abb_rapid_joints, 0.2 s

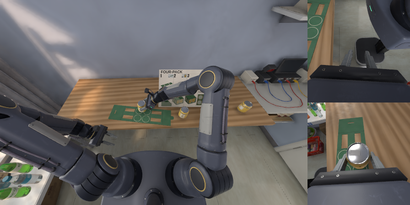R joints -12 54 5 96 45 26 70, 497 87 81, 9 70 -71, 99 -12 0, 64. L joints 45 27 -1 126 17 51 23, 244 254 56, -10 -70 -71, -99 15 0, 37. Torso joints 572. Base. Head 0 53. Camera 47 1 717, 60 0 -80, 0 -100 0
T_ROB_R: MoveAbsJ [-11.7,53.6,5.3,95.7,44.8,26.1,70.5], vmax, fine, tool0;
T_ROB_R: g_MoveTo 64.2;
T_ROB_L: MoveAbsJ [44.6,26.5,-1.5,126.0,17.0,51.0,23.2], vmax, fine, tool0;
T_ROB_L: g_MoveTo 36.7;
Set_torso [571.8];
Set_base [0.0,0.0,0.0];
Set_head [0.0,52.9];

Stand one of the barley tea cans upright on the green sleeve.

T_ROB_R: MoveAbsJ [-12.0,53.9,5.4,95.5,44.9,25.9,70.6], vmax, fine, tool0;
T_ROB_R: g_MoveTo 55.0;
